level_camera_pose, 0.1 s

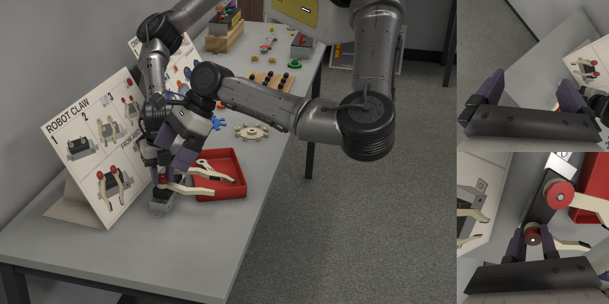R -166 807 1303, 0 100 0, 94 0 34, 28. L -115 611 1080, -50 84 -23, -42 0 91, 94. Base. Camera 898, 0 49 87, 100 -1 0
R458702576500600500594500534028 L471653520450584477458500591094 B500500500

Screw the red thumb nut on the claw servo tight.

R458702576500600500598500480000
